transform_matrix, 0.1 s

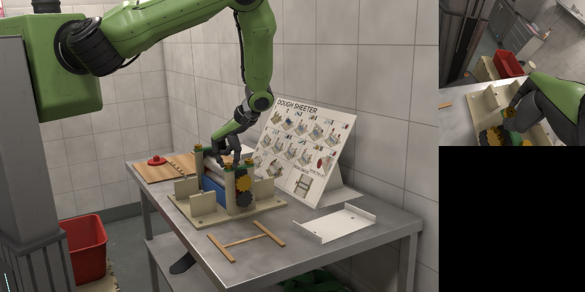R 367 -264 169, 9 1 -100, -25 97 -1, 11, tips 15 28 125, 15 64 126, 7 44 74, -10 40 66. Base. Camera -405 -982 533, 69 67 -28, 68 -73 -6
matrix: -0.965 -0.247 0.087 0.367 -0.247 0.969 0.014 -0.264 -0.088 -0.008 -0.996 0.169; gripper: 0.011; thumb: 0.015 0.028 0.125; index: 0.015 0.064 0.126; middle: 0.007 0.044 0.074; ring: -0.010 0.040 0.066
base: 0.000 0.000 0.000

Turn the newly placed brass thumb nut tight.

matrix: -0.965 -0.247 0.089 0.367 -0.247 0.969 0.012 -0.265 -0.089 -0.010 -0.996 0.170; gripper: 0.000; thumb: 0.016 0.041 0.120; index: 0.017 0.052 0.121; middle: 0.007 0.044 0.072; ring: -0.010 0.040 0.064
